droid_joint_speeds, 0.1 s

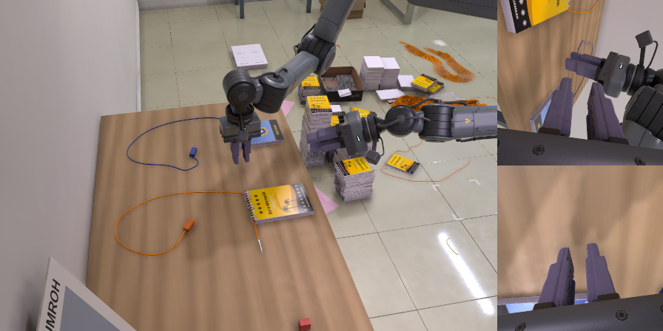R joints 18 13 -2 84 47 -108 87, 505 -384 33, 0 0 -100, 70 -71 0, 18. L joints 39 16 -80 92 -5 -17 -46, 455 -206 110, 40 -85 -34, 14 -31 94, 20. Torso joints 449. Base. Camera 1327 94 830, -66 -36 -66, -48 88 -1

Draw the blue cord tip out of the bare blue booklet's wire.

[0.00, 0.01, 0.01, 0.00, 0.00, 0.00, 0.00, 0.81, 0.00, -0.01, 0.00, -0.01, 0.00, 0.00, 0.00, 0.78, 0.000, -0.025, -0.018, -0.32]
